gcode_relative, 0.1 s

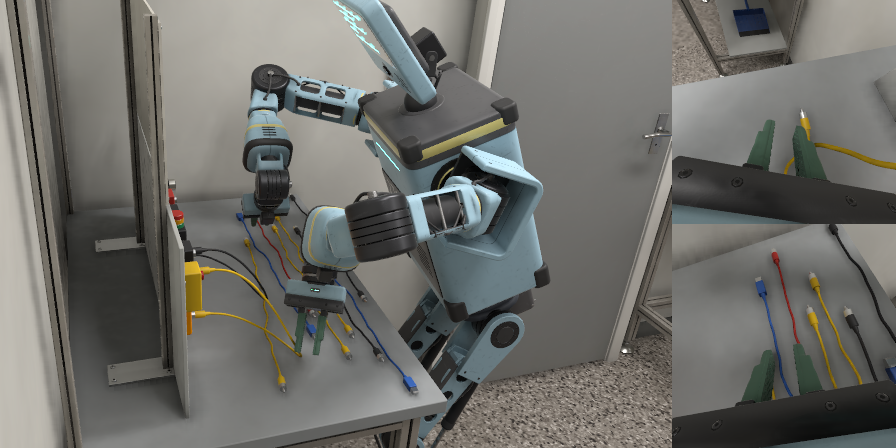R 397 -233 69, 3 -64 -76, -100 -5 0, 24. L 381 312 70, 24 59 -77, 93 -37 1, 24. Base. Camera 623 1333 848, -24 -87 -44, -97 23 7

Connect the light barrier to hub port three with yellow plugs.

T1 G91 G1 X5.3 Y-0.2 Z-2.3 A0.0 B0.5 C-0.5 S24.1
T2 G91 G1 X10.0 Y2.1 Z-1.8 A0.0 B-0.1 C0.4 S23.5
